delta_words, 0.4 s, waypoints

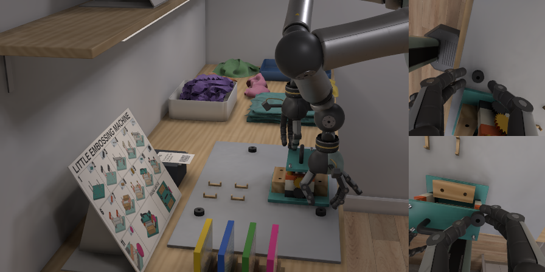R 261 631 1613, 0 100 0, -6 0 100, 23, tips 0 -19 144, 23 14 145, 0 21 147, -23 84 142. L 313 712 1400, -1 100 0, -100 0 -2, 40, tips 0 30 145, 23 -28 147, 0 -28 147, -23 -103 129. Base. Camera 765, 0 35 94, 100 1 0

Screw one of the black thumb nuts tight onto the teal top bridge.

R left 1 cw 55 close 15t500509497i500496499m500488497r500494503 L right 0 open 1t500500500i500500500m500500499r500501500 B500500500
